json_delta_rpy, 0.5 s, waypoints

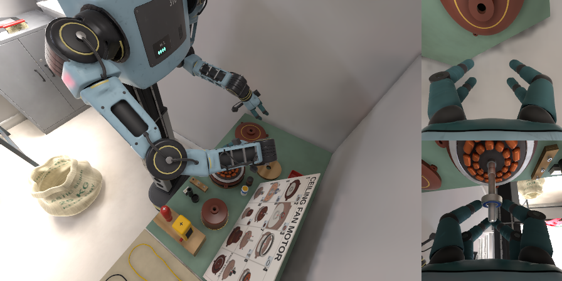R 332 -36 934, -63 23 -74, -34 -94 0, 31, tips 18 -23 131, 19 24 131, -19 5 131, -19 -7 131. L 383 255 932, 47 40 -78, -65 76 0, 57, tips 18 37 131, 19 -37 131, -19 -37 131, -19 37 131. Base. Camera 475 -452 1583, -28 54 -79, 90 43 -2

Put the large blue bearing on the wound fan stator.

{"right": {"position": {"x": -0.1, "y": 0.0, "z": -54.2}, "rotation": {"roll": -0.1, "pitch": -0.4, "yaw": 0.0}, "grip": 0.13, "thumb": {"thumb_x": 0.0, "thumb_y": 9.4, "thumb_z": -3.3}, "index": {"index_x": 1.0, "index_y": -15.3, "index_z": -4.3}, "middle": {"middle_x": 0.0, "middle_y": -14.4, "middle_z": -7.4}, "ring": {"ring_x": 0.0, "ring_y": 13.1, "ring_z": -7.1}}, "left": {"position": {"x": 0.1, "y": 0.3, "z": -0.2}, "rotation": {"roll": 0.1, "pitch": 0.0, "yaw": 0.0}, "thumb": {"thumb_x": 0.0, "thumb_y": 0.1, "thumb_z": -0.1}, "index": {"index_x": 0.0, "index_y": 0.1, "index_z": -0.4}, "middle": {"middle_x": 0.0, "middle_y": 0.1, "middle_z": -0.5}, "ring": {"ring_x": 0.0, "ring_y": 0.3, "ring_z": 0.0}}, "base": {"forward": 0.0, "left": 0.1, "turn_left": 0.0}}
